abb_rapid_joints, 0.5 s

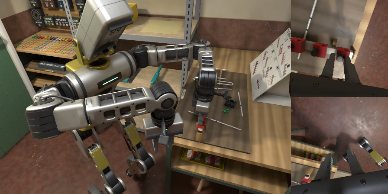R joints 116 19 -102 85 -65 89 96, 455 -50 1011, 0 0 -100, -54 -84 0, 35. L joints 94 53 -88 109 -86 94 82, 423 224 918, 0 0 -100, 45 -89 0, 22. Torso joints 336. Base. Camera 743 -359 1547, -60 52 -61, 68 73 -5
T_ROB_R: MoveAbsJ [116.5,18.8,-102.2,85.0,-64.9,89.2,95.9], vmax, fine, tool0;
T_ROB_R: g_MoveTo 34.7;
T_ROB_L: MoveAbsJ [93.6,53.4,-87.6,108.6,-86.4,94.1,82.3], vmax, fine, tool0;
T_ROB_L: g_MoveTo 21.7;
Set_torso [336.4];
Set_base [0.0,0.0,0.0];

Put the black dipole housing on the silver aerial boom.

T_ROB_L: MoveAbsJ [96.1,57.7,-85.3,107.0,-84.2,98.1,74.8], vmax, fine, tool0;
T_ROB_L: g_MoveTo 53.7;
